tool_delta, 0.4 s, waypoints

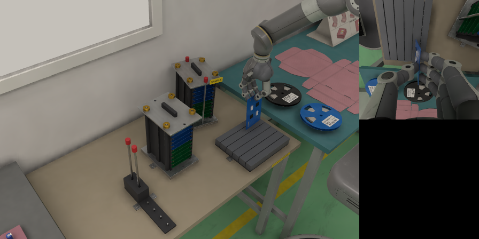R 324 863 1143, 3 100 2, -67 0 74, 0, tips 0 -11 175, 30 8 178, 0 8 178, -30 8 178. Base. Camera 1826, 1 66 75, 100 -1 0

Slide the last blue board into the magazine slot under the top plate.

R572434455501467459500t500520488i500487494m500488495r500489496 B500500500
